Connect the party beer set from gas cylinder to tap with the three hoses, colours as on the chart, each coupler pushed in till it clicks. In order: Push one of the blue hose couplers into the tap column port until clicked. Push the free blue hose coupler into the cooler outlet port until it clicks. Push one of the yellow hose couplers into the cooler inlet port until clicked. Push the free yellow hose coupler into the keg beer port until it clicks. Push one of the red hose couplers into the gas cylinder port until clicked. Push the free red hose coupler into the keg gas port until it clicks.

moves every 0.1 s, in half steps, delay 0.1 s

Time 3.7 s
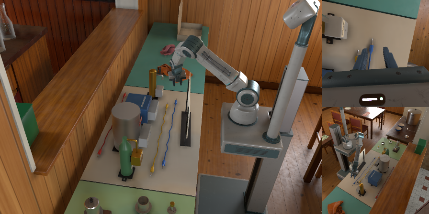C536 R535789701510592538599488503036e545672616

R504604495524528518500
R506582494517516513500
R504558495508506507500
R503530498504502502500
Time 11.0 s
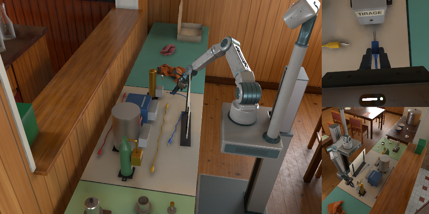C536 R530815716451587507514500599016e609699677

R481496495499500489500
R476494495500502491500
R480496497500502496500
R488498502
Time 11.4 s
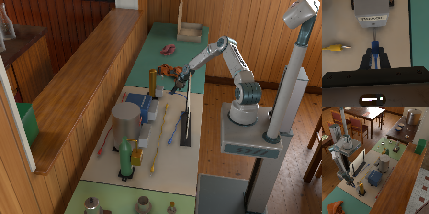C536 R526815715455589506514500599016e602697675

R488500502499500498500
R489500501
R488500500
hold
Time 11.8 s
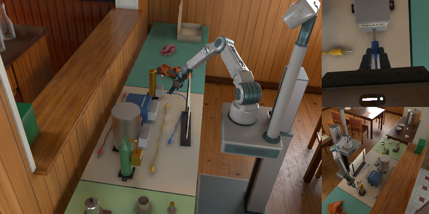C536 R524814715457590506515500599016e599697675

hold
hold
R496500500
R490500503501500502500
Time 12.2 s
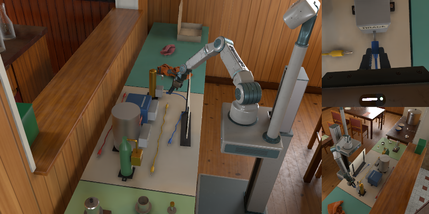C536 R523814715456590506514500599016e598698675

R492500502
R498498501499500503500
R498498501500500504500
hold
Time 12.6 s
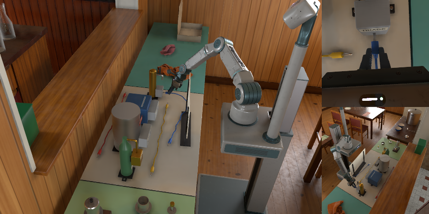C536 R522815715455589506514500599016e598698675

hold
R497500499501502502500
R497500499502502503500
R497500499500500504500
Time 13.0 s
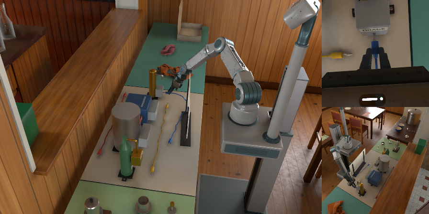C536 R522815715454588507515500599016e599699675

hold
hold
R497498499502500503500
hold
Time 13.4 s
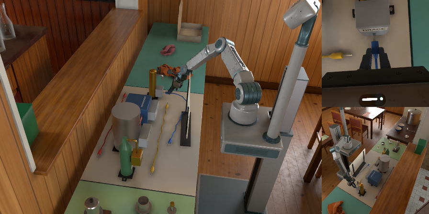C536 R522815715453588507515500599016e601699676

R497498499500500504500
hold
hold
hold
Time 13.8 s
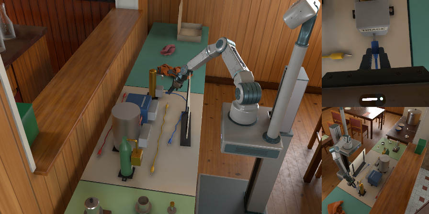C536 R522815715451587507515500599016e602700676

R496500500
R488500502
R480500502
R474498503
R472498504
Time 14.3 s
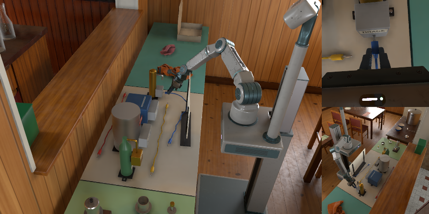C536 R520815716452587507515500599016e600701676

R474496503
R472496504
R472496504
R474496503
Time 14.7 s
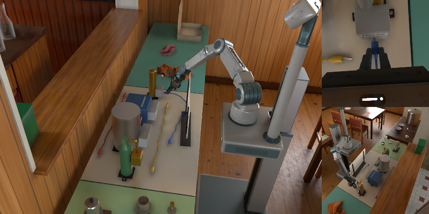C536 R519815716453588506515501599016e598701675

R474496503
hold
hold
R488496500
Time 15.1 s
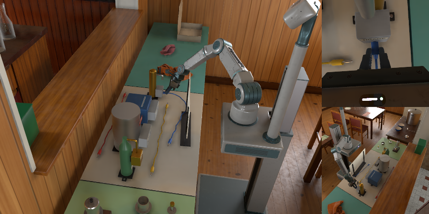C536 R517815716452588507515500599016e597701675

R489496501
R487496501
R485496502
R482496501
hold
R487496501
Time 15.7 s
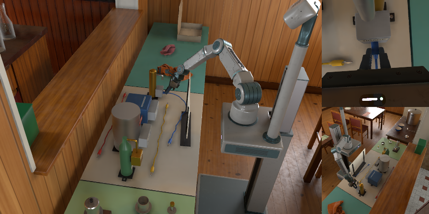C536 R516815716452588507515500599016e596702675

hold
R488496500
R496496500
R502496499
R503496498
hold
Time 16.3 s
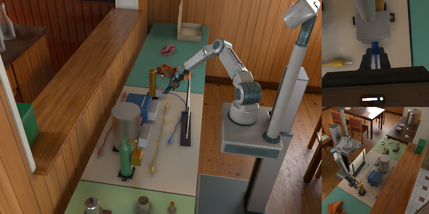C536 R516815716452587507515500599016e597702676

hold
R500498500500500500500 B500500500
hold
hold
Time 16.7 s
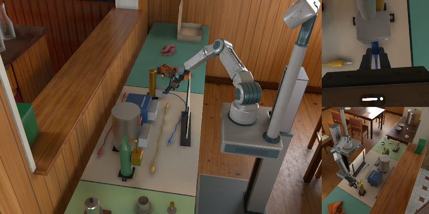C536 R516815716451587507515500599016e598702676

hold
R500500500
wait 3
R500500500500500500519
hold
hold
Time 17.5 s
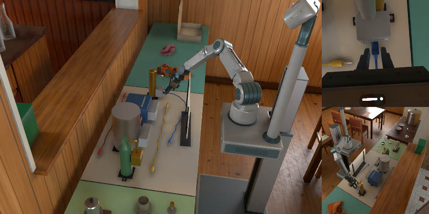C536 R516815716451587507515500599035e598702676

hold
R503496498
R517478497
R532458491500498500500
R539444471497486499500
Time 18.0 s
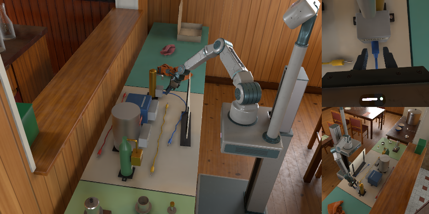C536 R518812716451587507515500599035e601697675

R536442445494472494500
R521452419491458489500
R506468400492446486500
R494482388493440483500
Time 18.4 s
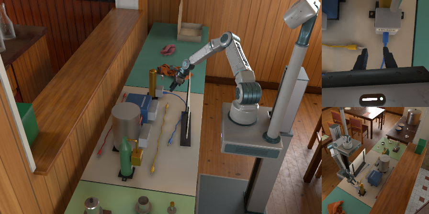C536 R525801703455589493492504600035e607688673

R489490387493438483500
R484494383496440484500
R485498380498442485500
R488500381502448487500
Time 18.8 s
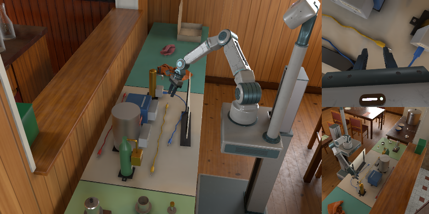C536 R523799682470592476456509589035e601685671

R491502383504454491500
R494502384505460493500
R496504383506464494500
R498506379508468498500
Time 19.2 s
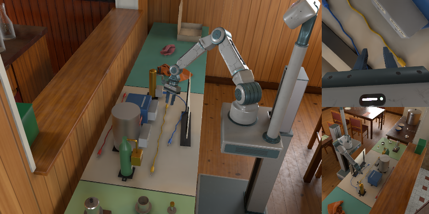C536 R521799655488595471427511567035e587678662

R501506375507472501500
R503508372508472502500
R502510370509474504500
R503512372509476504500
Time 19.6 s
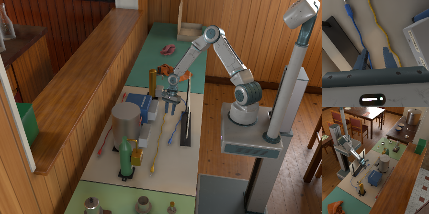C536 R521801632493596474415508552035e577672654

R503514374507478505500
R505520382505480504500
R505528399505482504500
R502536435504488502500
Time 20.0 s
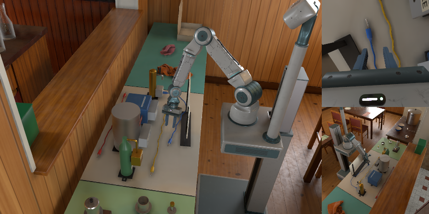C536 R522804605494597479408502538035e561667636

R500538468
R500524491501498502500
hold
R502500499500500500500
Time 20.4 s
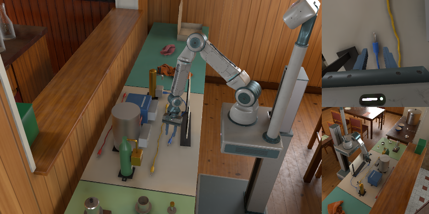C536 R522811596493598481405500533035e551670625

hold
R499504503
R499518503
R500534504
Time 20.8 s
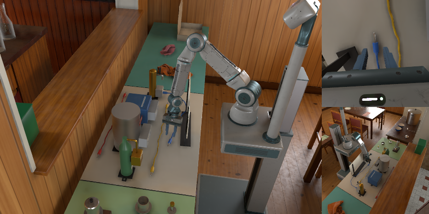C536 R522811596493598480406500533035e551670625

R498546505500498500500
R499546507
R498538505
R500528504
